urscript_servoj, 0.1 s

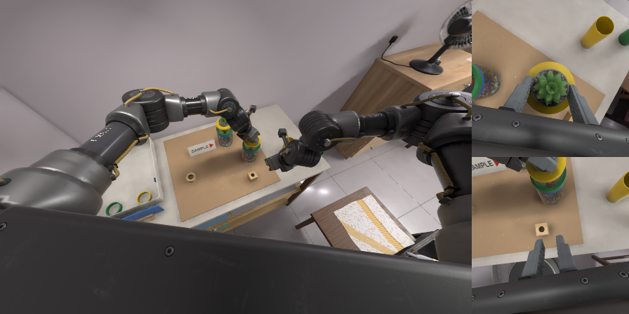R joints 84 25 -104 124 -65 -38 -32, 467 -95 1033, 38 25 -89, 55 -83 0, 20. L joints 74 10 -93 76 -52 -25 -73, 626 -10 994, 38 -31 -87, -63 -78 0, 56. Torso joints 904. Base. Head 7 57. Camera 120 9 1586, 54 6 -84, 12 -99 0
servoj([1.4603, 0.4345, -1.8219, 2.1598, -1.1267, -0.6652, -0.5573]) # right
rq_move(209) # right
servoj([1.2985, 0.1708, -1.6246, 1.3340, -0.9122, -0.4331, -1.2680]) # left
rq_move(126) # left
set_torso([0.904])
set_base([0.000, 0.000, 0.0000])
set_head([0.1195, 0.9994])

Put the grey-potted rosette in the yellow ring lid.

servoj([1.4606, 0.4321, -1.8222, 2.1592, -1.1281, -0.6652, -0.5549]) # right
servoj([1.2910, 0.1721, -1.6285, 1.3276, -0.9008, -0.4313, -1.2775]) # left
rq_move(82) # left
set_base([0.000, 0.000, -0.0005])
